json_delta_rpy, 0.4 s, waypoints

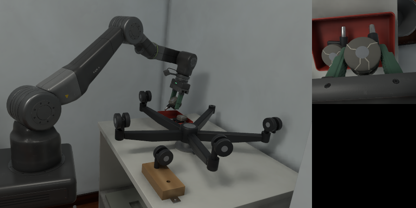R 661 290 86, -21 -1 -98, -5 100 0, 51. Base. Camera 129 -817 451, 35 89 -29, 94 -35 7

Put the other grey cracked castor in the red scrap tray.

{"arm": {"position": {"x": -8.7, "y": 5.3, "z": -12.0}, "rotation": {"roll": -0.3, "pitch": 3.8, "yaw": -0.2}, "grip": 0.37}, "base": {"forward": 0.1, "left": 0.2, "turn_left": 0.0}}
